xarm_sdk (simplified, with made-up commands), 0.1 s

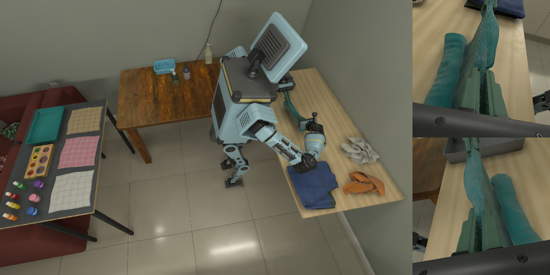R 426 -55 968, -5 90 -44, 100 7 2, 5. L 412 135 962, 6 -90 -44, -100 -7 0, 6. Base. Camera -337 -923 2207, 5 55 -83, 99 -15 -4
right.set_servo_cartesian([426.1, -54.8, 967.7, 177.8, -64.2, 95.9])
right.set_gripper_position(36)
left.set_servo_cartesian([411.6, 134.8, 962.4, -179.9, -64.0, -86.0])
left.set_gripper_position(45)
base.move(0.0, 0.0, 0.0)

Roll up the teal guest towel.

right.set_servo_cartesian([430.5, -57.8, 992.8, 177.2, -66.4, 95.9])
right.set_gripper_position(0)
left.set_servo_cartesian([418.0, 132.2, 987.1, -180.4, -66.3, -86.1])
left.set_gripper_position(35)
base.move(-0.1, -0.1, 0.0)
